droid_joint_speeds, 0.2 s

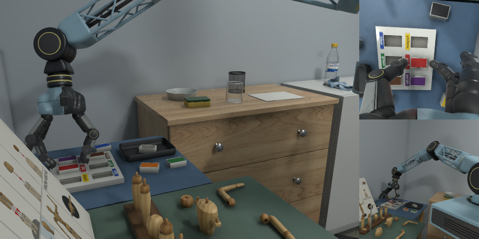R joints 23 69 36 64 -22 62 -21, 885 0 50, -11 26 -96, 89 46 2, 54, tips 0 -41 176, 30 105 171, 0 37 178, -30 106 170. Torso joints 481. Base. Camera 540 679 349, 9 -96 -28, -100 -9 -1

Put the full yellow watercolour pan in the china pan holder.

[-0.03, -0.19, -0.17, 0.15, 0.13, -0.24, 0.66, 0.65, 0.000, 0.008, 0.000, 0.000, 0.065, -0.045, 0.000, 0.000, 0.000, 0.000, 0.062, -0.041, 0.000, 0.000, 0.000, 0.00]
